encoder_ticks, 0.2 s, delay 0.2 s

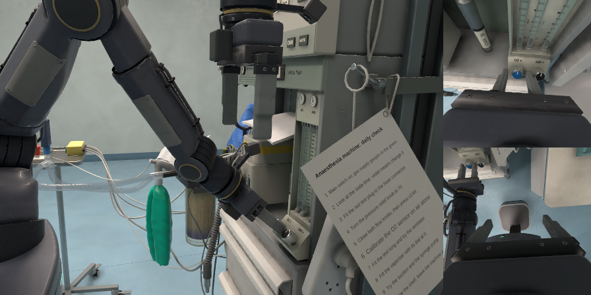R joints -27 23 4 81 -19 86 34, 439 -77 300, 0 0 -100, 0 -100 0, 110. L joints -52 62 -52 111 -15 -20 44, 583 109 59, 75 0 -66, 0 -100 -1, 38. Torso joints 531. Camera 283 -490 360, 29 93 -21, 96 -29 2
1742,2312,2097,2974,1834,3031,2435,110,1459,2758,1454,3315,1876,1822,2544,38,531

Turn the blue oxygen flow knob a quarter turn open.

1742,2312,2097,2976,1834,3029,2435,110,1471,2771,1460,3302,1877,1819,2546,0,532
